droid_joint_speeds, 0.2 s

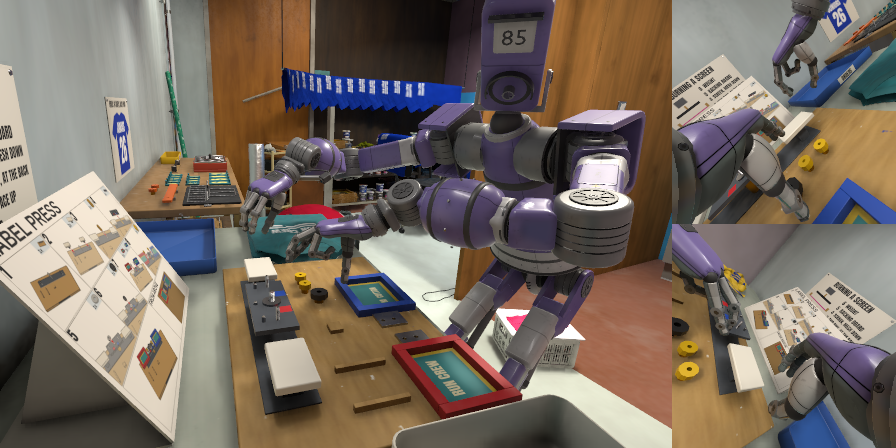R joints 92 56 -53 102 56 -50 9, 646 -223 129, 37 -2 -93, 81 50 31, 45, tips 15 17 124, 24 77 125, 6 77 125, -10 40 66. L joints 110 30 -89 107 27 -51 61, 584 -57 83, 33 -18 -93, -75 55 -37, 96, tips 15 12 123, 23 -104 125, 7 -106 125, -10 -40 66. Torso joints 325. Base. Camera 954 562 390, -53 -80 -29, -84 54 3

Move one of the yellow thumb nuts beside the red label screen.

[0.00, 0.00, 0.00, 0.00, 0.00, 0.00, 0.00, 0.53, 0.000, 0.000, 0.000, 0.000, 0.000, 0.000, 0.000, 0.000, 0.000, 0.000, 0.000, 0.000, 0.07, -0.05, -0.02, -0.06, 0.17, -0.03, -0.07, 0.00, 0.000, -0.017, 0.002, -0.001, 0.013, 0.001, 0.000, 0.008, 0.000, 0.000, 0.000, 0.000, 0.000, 0.000, 0.000, 0.00]
